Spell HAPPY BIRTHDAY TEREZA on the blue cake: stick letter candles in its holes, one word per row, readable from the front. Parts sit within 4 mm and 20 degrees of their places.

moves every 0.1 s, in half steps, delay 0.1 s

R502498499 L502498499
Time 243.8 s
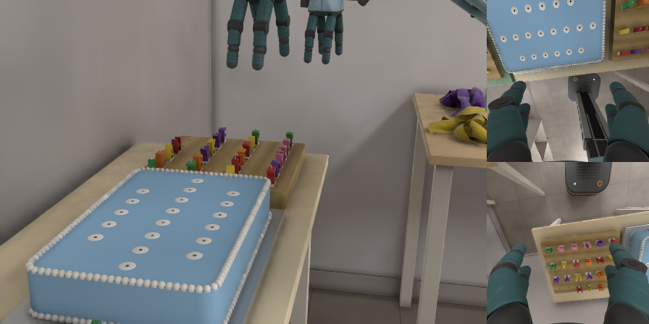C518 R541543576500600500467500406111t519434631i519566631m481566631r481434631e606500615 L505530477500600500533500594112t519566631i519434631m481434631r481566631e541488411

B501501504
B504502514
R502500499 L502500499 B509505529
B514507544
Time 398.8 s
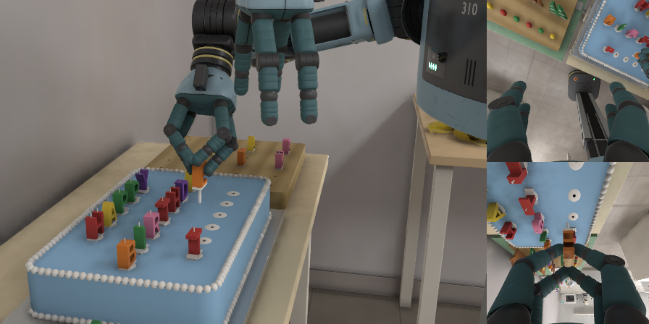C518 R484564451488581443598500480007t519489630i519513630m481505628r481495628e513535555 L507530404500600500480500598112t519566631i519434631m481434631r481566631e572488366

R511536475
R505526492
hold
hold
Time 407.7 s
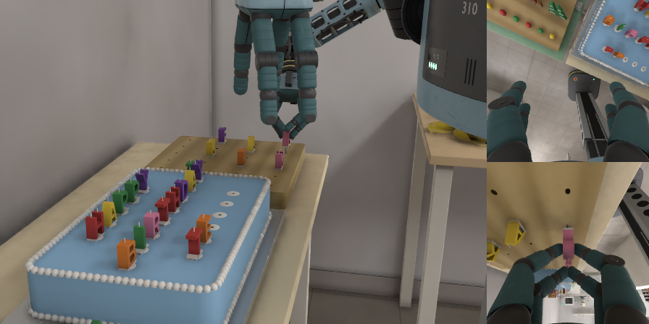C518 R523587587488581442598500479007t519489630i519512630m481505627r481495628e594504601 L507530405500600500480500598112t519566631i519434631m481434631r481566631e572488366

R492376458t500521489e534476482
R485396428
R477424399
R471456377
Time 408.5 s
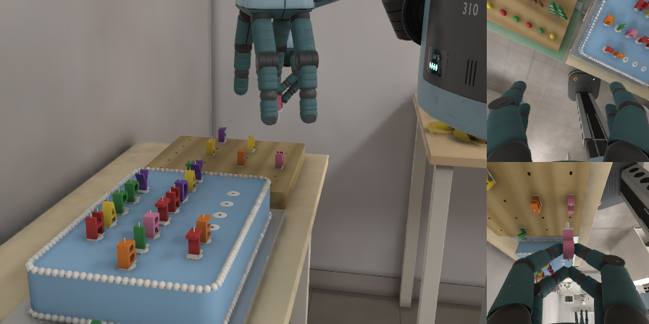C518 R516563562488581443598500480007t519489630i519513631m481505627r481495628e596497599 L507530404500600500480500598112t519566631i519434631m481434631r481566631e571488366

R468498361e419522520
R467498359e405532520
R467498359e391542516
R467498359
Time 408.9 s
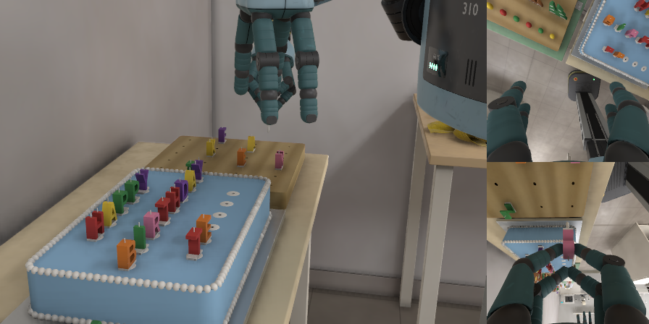C518 R511563540489582443598500480007t519489630i519513631m481505627r481495628e584500602 L507530404500600500480500598112t519566631i519434631m481434631r481566631e572488366

R466498360
R467498359
R467498359
R466496360
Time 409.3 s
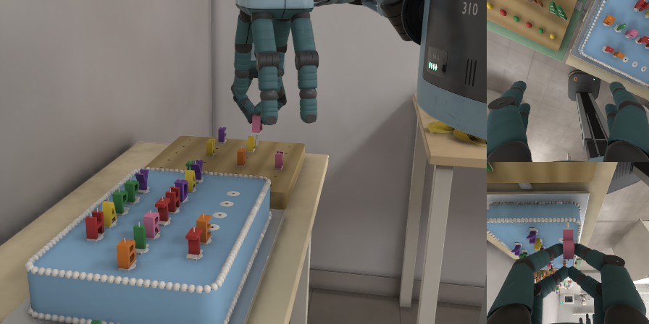C518 R505563517489582443598499480007t519489630i519513631m481505627r481495628e564511604 L507530404500600500480500598112t519566631i519434631m481434631r481566631e572488366

R466496360
R464496358e366602403
R466498357e375580388
R469498358t499520490
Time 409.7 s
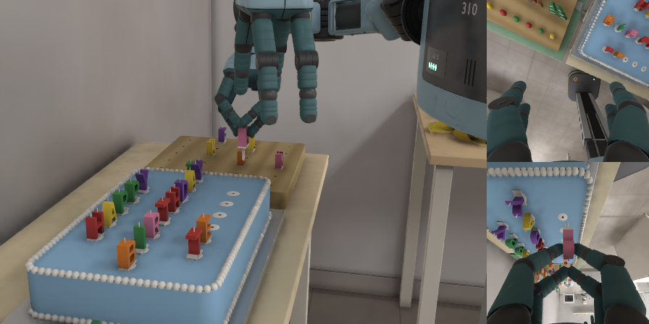C518 R498563495489581442598499480007t519489630i519513631m481505627r481495628e541530593 L507530404500600500480500598112t519566631i519434631m481434631r481566631e572488366

R470498360
R471502366
R472510375
R477522395
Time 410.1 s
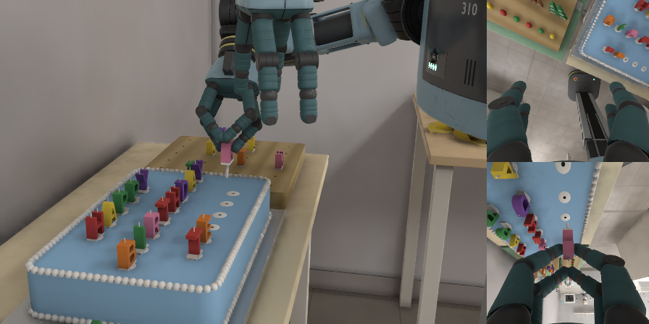C518 R492563473489581443598499480007t518489630i519512630m481505627r481495628e523539574 L507530404500600500480500598112t519566631i519434631m481434631r481566631e572488366

R483532417
R490536448
R497534472
R501526490
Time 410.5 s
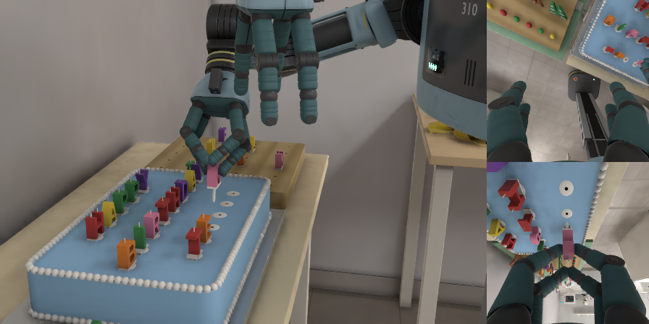C518 R488567458489581443598500480007t518489630i519512630m481505627r481495628e517542561 L507530404500600500480500598112t519566631i519434631m481434631r481566631e572488366

hold
hold
hold
hold
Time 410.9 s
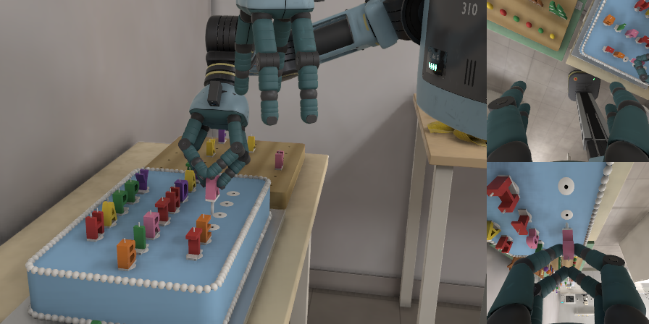C518 R488570457488581442598500480007t518489630i519512630m481505627r481495628e518544560 L507530404500600500480500598112t519566631i519434631m481434631r481566631e572488366

hold
hold
R502498503
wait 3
R502514503
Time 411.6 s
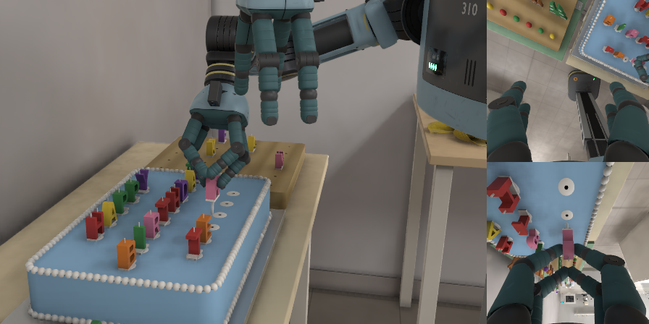C518 R488570457488581442598500480007t518489630i519512630m481505627r481495628e518544560 L507530404500600500480500598112t519566631i519434631m481434631r481566631e572488366

R502528503
R502532499
R501528495
R502522496
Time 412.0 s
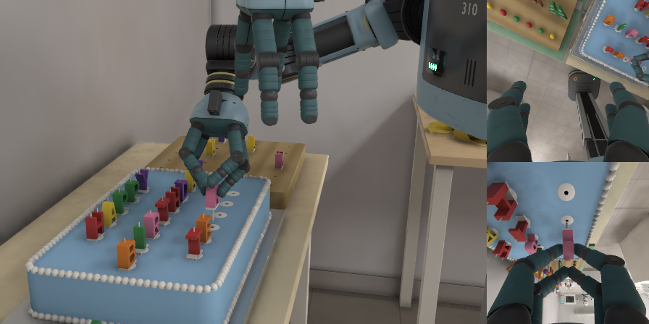C518 R488574457488581442598500480007t518489630i519512630m481505627r481495628e518545560 L507530404500600500480500598112t519566631i519434631m481434631r481566631e572488366

R503516501t501519491i499467478m500477485
R502510503
hold
hold
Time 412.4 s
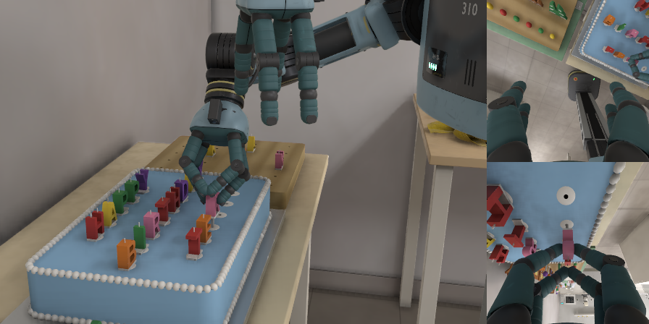C518 R488577457488581442598500480007t519488630i519512630m481505627r481495628e519546560 L507530404500600500480500598112t519566631i519434631m481434631r481566631e572488366

hold
R503516501
R503532501
R503538501
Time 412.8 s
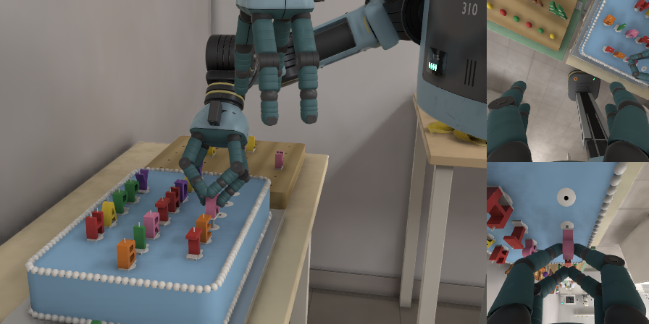C518 R488578457488581442598500480007t519488630i519512630m481505627r481495628e519546560 L507530404500600500480500598112t519566631i519434631m481434631r481566631e572488366

R501530502t500515493i499474485m500482489r500518489
R503514501t500505498i500491496m500494497r500506497
R503502501t500499500i500501500m500501500r500499500
Rt500497500i500503500m500503500r500497500
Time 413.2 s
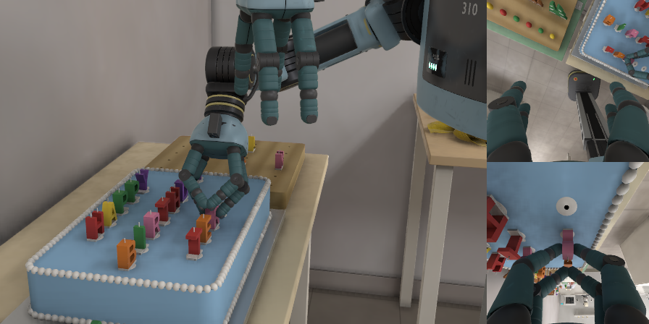C518 R488582457488581442598500480009t519487630i519512630m481506628r481495628e520548560 L507530404500600500480500598112t519566631i519434631m481434631r481566631e572488366

R503496501t500496500i500505500m500504500r500496500
R503474501
R504450507i500502500
R504434535t500499500i500502500m500505501r500494501
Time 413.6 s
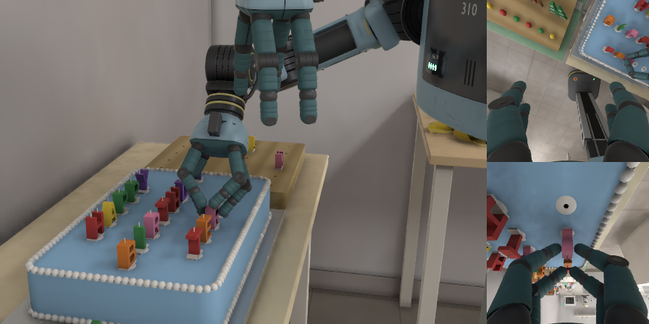C518 R488580457488581442598500480017t519483630i519517630m481510628r481491628e520548560 L507530404500600500480500598112t519566631i519434631m481434631r481566631e572488366

R507436570t500498500m500507502r500492502
R510452606t500498501i500502501m500507503
R512474630m500505502r500494502
R514492641m500504502e569460620
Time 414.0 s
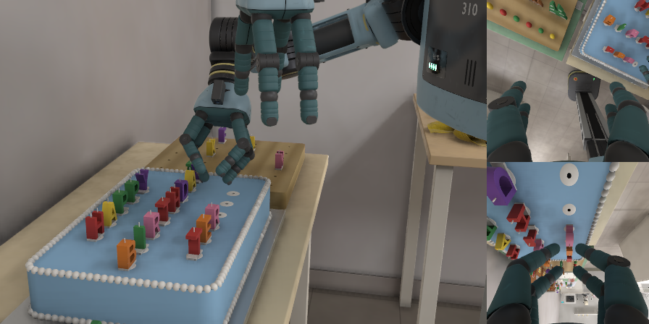C518 R489571468488581442598500479021t519481631i519519631m481516630r481484630e521544568 L507530404500600500480500598112t519566631i519434631m481434631r481566631e572488366

R514502645
R514506645
R514506645
R514506645
